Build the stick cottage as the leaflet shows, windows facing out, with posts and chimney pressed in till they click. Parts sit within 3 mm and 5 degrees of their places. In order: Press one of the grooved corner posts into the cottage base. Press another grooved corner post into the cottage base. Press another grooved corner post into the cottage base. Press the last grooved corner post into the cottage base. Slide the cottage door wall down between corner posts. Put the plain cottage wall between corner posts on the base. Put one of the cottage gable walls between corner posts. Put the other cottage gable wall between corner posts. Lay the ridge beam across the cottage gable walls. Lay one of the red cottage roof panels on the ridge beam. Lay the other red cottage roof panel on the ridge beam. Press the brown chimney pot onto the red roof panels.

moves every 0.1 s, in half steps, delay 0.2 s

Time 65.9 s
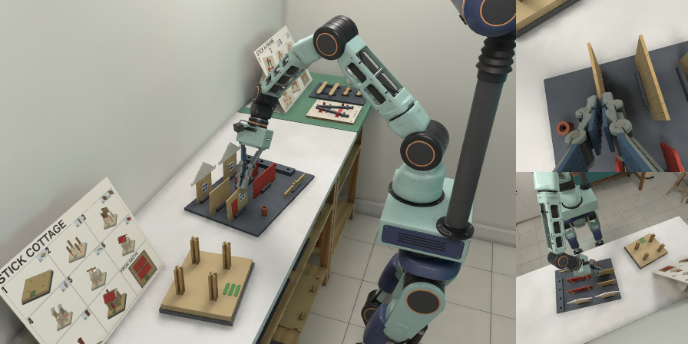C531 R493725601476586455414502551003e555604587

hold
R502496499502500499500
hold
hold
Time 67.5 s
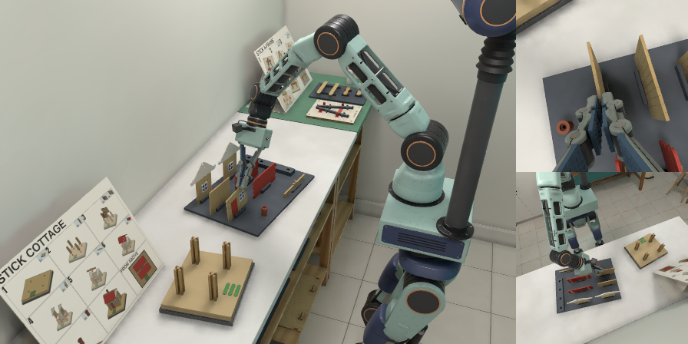C531 R493724601477588459414501551003e555602585

hold
R500494500502500499500
hold
hold
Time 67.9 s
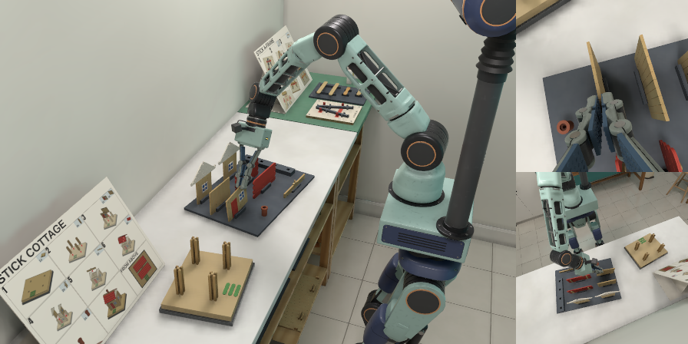C531 R492724601478589459414502551003e554602584

R502496499
R502496499502498499500
hold
R500494500502500499500
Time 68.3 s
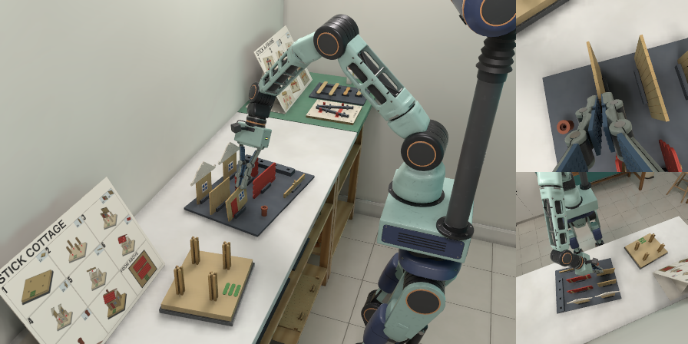C531 R492724601478589460414502551003e554602583

hold
hold
R500496500502500499500
hold
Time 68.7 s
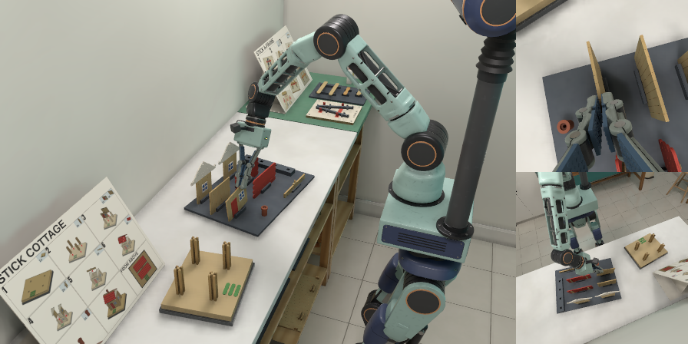C531 R492724601479590461414502551003e554602583

hold
R502496499
R502496499503500501500
hold
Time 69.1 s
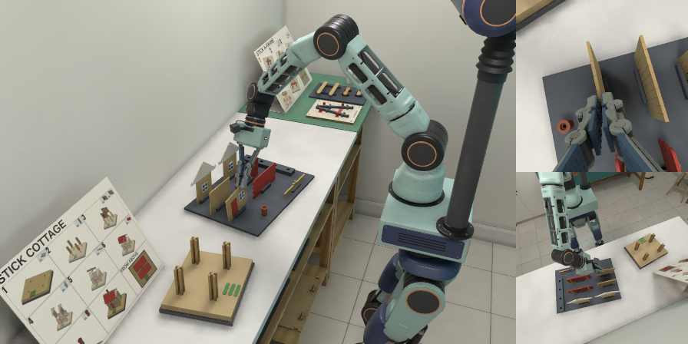C531 R492724600479590462414502551003e554602582

R500494500
hold
R500496500
hold
